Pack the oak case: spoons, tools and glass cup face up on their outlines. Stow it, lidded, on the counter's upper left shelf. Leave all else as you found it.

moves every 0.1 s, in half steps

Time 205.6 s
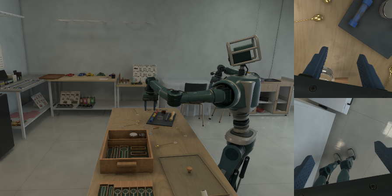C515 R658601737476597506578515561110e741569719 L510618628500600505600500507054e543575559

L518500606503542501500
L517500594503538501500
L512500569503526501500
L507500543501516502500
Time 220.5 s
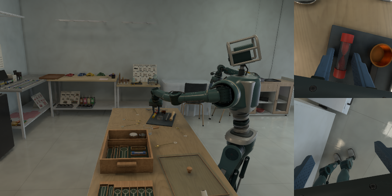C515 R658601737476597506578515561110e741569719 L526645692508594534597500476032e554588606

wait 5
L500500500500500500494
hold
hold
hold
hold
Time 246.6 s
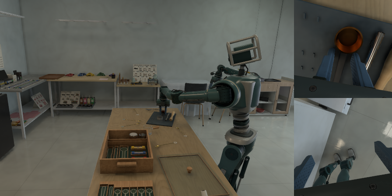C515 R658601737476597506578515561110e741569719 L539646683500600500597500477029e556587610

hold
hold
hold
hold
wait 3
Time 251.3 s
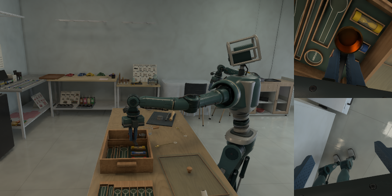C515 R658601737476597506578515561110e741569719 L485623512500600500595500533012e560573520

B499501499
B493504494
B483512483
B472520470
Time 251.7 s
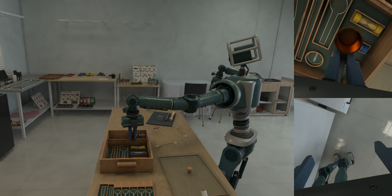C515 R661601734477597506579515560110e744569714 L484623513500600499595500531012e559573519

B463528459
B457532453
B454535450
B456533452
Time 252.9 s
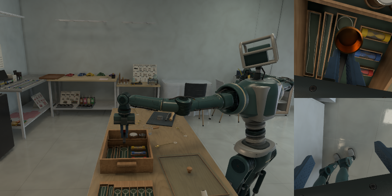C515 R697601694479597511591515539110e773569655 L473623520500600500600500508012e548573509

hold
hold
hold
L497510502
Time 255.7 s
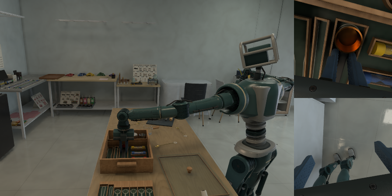C515 R697601693479597511591515540110e773569654 L472646520500600500600500508022e546579512

L500500500
L500488500
L501470502
L503440505500496500500
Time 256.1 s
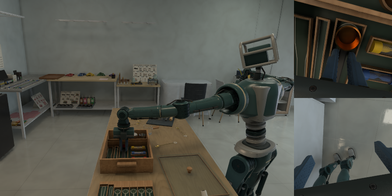C515 R697601693479597511591515540110e773569654 L473642521500600500600500508016e547578512

L506420513502492499538
L514410529504478499500
L525414553508462502500
L537430574512444504500
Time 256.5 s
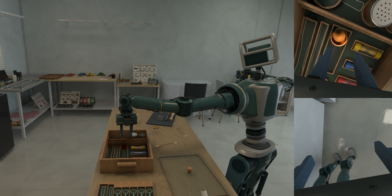C515 R697601693479597511591515540110e773569654 L476624529498600504596501528044e549573506

L544450591513432506500
L548470600513424506500
L548482605514422507500
L550488604514422510500
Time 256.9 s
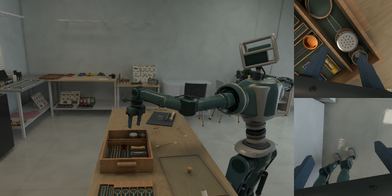C515 R697601693479597511591515539110e773569655 L486618549488599510568501573054e553570499

L548488600512422511500
L549488602509422513500
L548488600506422513500
L548486598504420514500
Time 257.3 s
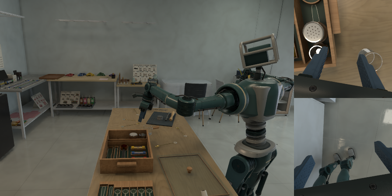C515 R697601693479597511591515539110e773569655 L496615570473596504519501598054e551571503

L549486595504422514500e463522578
L545488585502430513500
L536490569501442512500
L527494547498458508500
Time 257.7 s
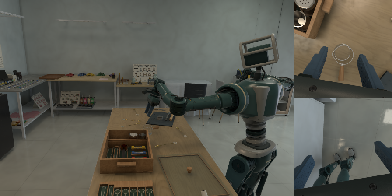C515 R697601694479597511591515539110e773569655 L505612587465593490473500596054e544576519

L517496529499474506500
L506498513498488501500
L502500503500496500500
hold
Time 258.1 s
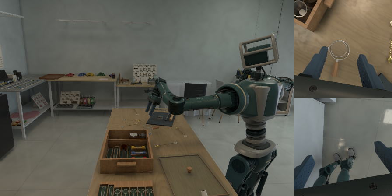C515 R697601693479597511591515540110e773569654 L506612589464593487465500594054e543577525

hold
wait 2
L499502498
hold
L500502500
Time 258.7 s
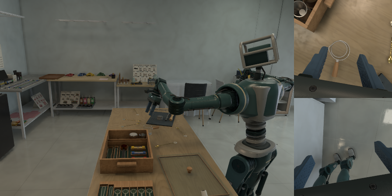C515 R697601693479597511591515540110e773569654 L506612589465593487465500594054e543577525

hold
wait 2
L504508502501500497479
L513520506503500493500
L526538509506498487500
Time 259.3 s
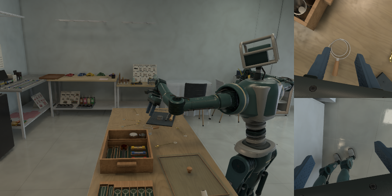C515 R697601693479597511591515539110e773569654 L508614590467593487465500594041e543578525

L535552513508498483500
L540562514507500481500
L542566516507500481500
L532570512506500484500
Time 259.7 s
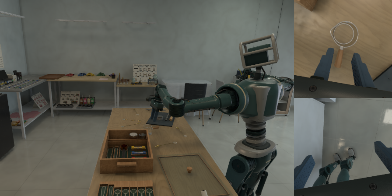C515 R697601693479597511591515540110e773569654 L516626593479597492464500593033e543581524

L520570508505500489500
L508558502
L503544501
L500530500
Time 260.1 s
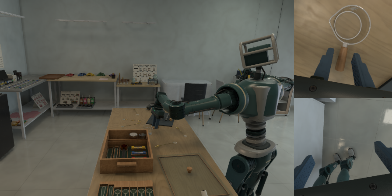C515 R697601693479597511591515540110e773569654 L518639593484598494464500593033e544584523

L500522500
hold
hold
hold
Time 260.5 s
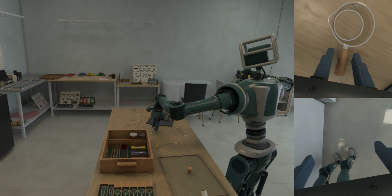C515 R697601693479597511591515540110e773569654 L518642593484598494464500593033e544584523

L498500501500500500466
hold
hold
hold
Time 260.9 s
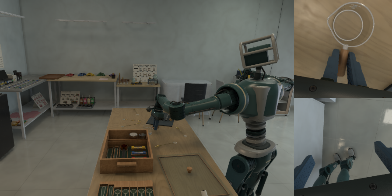C515 R697601693479597511591515540110e773569654 L518642594484598494464500593014e544584524

hold
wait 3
L502488499
L500472500
L496446498
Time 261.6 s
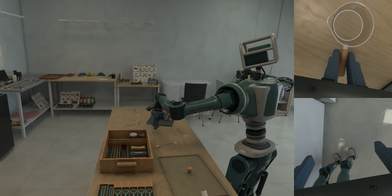C515 R697601693479597511591515540110e773569654 L518639594484598494464500593014e544584523

L492428491
L477418477500504500500
L460418462499508498500
L440436446499510498500
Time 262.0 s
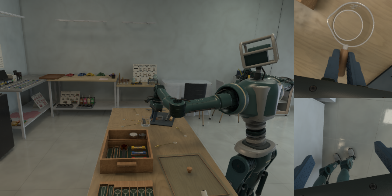C515 R697601693479597511591515540110e773569654 L513623589484599494467500594014e544579521

L429458437500512500500
L421480428499514503500
L420492426499514503500
L419498424498514501500
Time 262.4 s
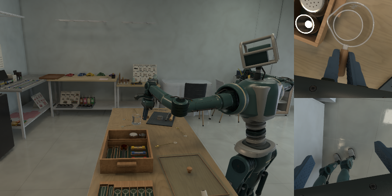C515 R697601693479597511591515540110e773569654 L498617575484599496476500597014e546576514

L418498427500514500500
L420500426500514500500
L421500428499514503500
L427500433499514503500
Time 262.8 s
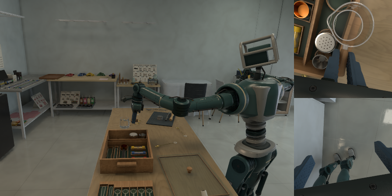C515 R697601693479597511591515540110e773569654 L481617559484599497486500599014e546575512

L438498443499512503500
L455500461500508500500
L472500476
L487500492498502501500
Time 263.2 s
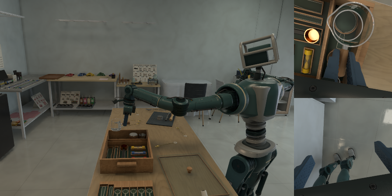C515 R697601693479597511591515539110e773569654 L470617550484599499492500600014e545575516

L496498498
hold
hold
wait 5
L497508499501500502500
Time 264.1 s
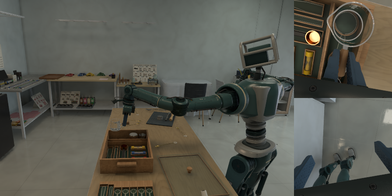C515 R697601693479597511591515540110e773569654 L470617550483599498492501600014e545575516

L492518498
L492532498499502503500e497500499
L493540500
L497542499
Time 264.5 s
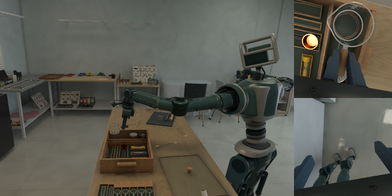C515 R697601693479597511591515540110e773569654 L468623549482598498493501600014e545576516

L500542500
L500540500
L500540500
L500534500
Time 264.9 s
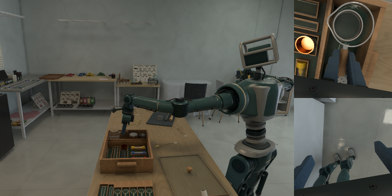C515 R697601693479597511591515540110e773569654 L468632549482598498493500600014e545578515

L500526500
L500514500
hold
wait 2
L500502500
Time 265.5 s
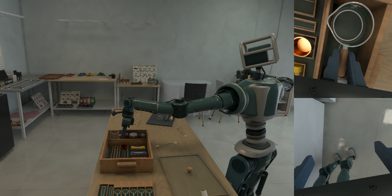C515 R697601693479597511591515539110e773569654 L468636549482598498493500600014e545579516

L500508500
L500512500
L500514500
L500512500
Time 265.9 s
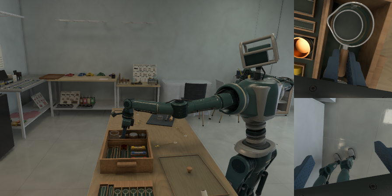C515 R697601693479597511591515539110e773569654 L468638549482598498493500600014e545579516

L499510503
L499506503
L500502500
hold
